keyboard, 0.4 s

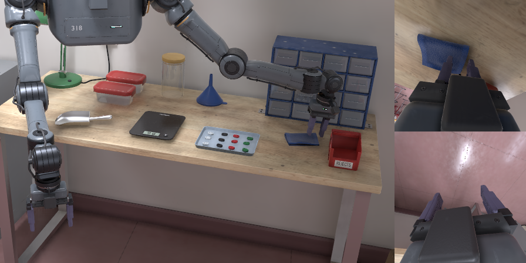R -370 972 1359, 0 100 0, -96 0 -28, 94. L 492 933 1953, -13 99 -1, 99 13 6, 37. Base. Camera 1749, 2 44 90, 100 -5 0

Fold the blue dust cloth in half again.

L> f24 x8
